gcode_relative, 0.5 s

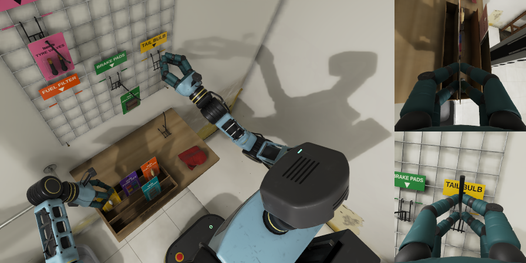R 599 -103 1220, 94 16 31, 11 -98 17, 0, tips 19 -5 130, 19 8 130, -19 9 131, -19 -8 131. L 461 251 897, -25 -58 -78, -95 0 31, 0, tips 19 5 130, 19 -7 130, -19 -7 130, -19 5 130. Base. Camera 148 285 1818, 29 -42 -86, -66 -73 14

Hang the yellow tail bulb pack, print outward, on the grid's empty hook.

T1 G91 G1 X6.7 Y0.7 Z-5.2 A-0.5 B1.0 C0.5 S0.0
